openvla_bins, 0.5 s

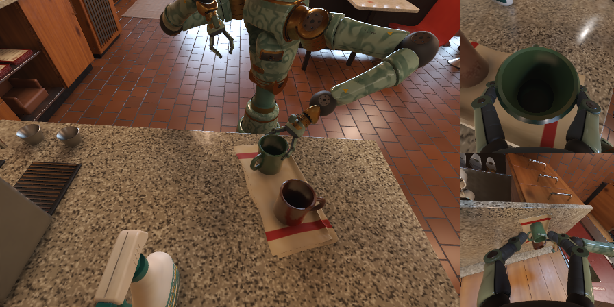R -16 -316 699, 37 86 35, 92 -39 1, 23, tips 0 -17 96, 0 16 96. L 122 -17 617, -72 68 14, -52 -67 54, 73, tips 0 43 97, 0 -41 97. Camera 1433, 4 -65 -76

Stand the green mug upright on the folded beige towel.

128 128 128 128 128 128 70 128 128 128 128 128 128 130 124 125 128 128 128 255 128 157 115 128 94 120
